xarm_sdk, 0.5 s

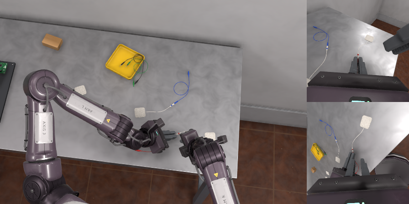R 527 68 104, 12 43 -90, -23 -87 -44, 16. L 538 135 34, 72 -27 -64, -33 -94 2, 3. Camera 62 -177 1634, 29 26 -92, 74 -67 4
right.set_servo_cartesian([527.4, 68.1, 103.9, -153.8, -0.1, -15.1])
right.set_gripper_position(125)
left.set_servo_cartesian([538.0, 134.7, 34.3, 178.4, -49.9, -18.3])
left.set_gripper_position(27)

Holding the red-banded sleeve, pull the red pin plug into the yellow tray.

right.set_servo_cartesian([564.4, 104.4, 54.4, -145.7, -0.7, -15.5])
left.set_servo_cartesian([539.1, 134.8, 33.8, 178.5, -50.4, -18.3])
left.set_gripper_position(0)
